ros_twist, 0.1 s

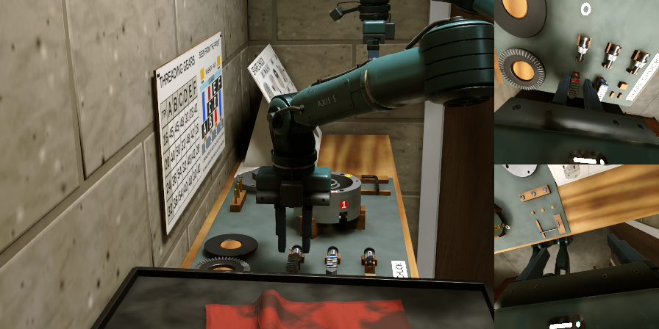R 378 -341 244, -1 0 -100, -1 -100 0, 110. L 502 224 72, 0 0 -100, -100 -1 0, 26. Base. Camera 406 1196 505, 16 -94 -30, -99 -16 -3

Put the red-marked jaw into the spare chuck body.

right_twist: {linear: {x: 0.000, y: 0.000, z: 0.000}, angular: {x: 0.00, y: 0.00, z: 0.00}}
right_gripper: {position: 0.110}
left_twist: {linear: {x: 0.000, y: 0.001, z: -0.092}, angular: {x: 0.00, y: 0.00, z: 0.00}}
left_gripper: {position: 0.026}
cmd_vel: {linear: {x: 0.000, y: 0.000}, angular: {z: 0.00}}
